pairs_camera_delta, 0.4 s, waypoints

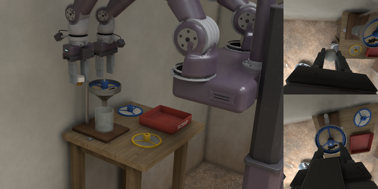R -143 -88 1586, -4 93 36, 57 -27 78, 52. L -214 -54 1391, -4 93 35, 70 -23 68, 36. Base. Camera 746, 4 -93 -36

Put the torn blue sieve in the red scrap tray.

R: position x=-2 y=+43 z=+17 | L: position x=+1 y=+0 z=+0 grip=-35 | base forward=+0 left=+0 turn_left=+0.0
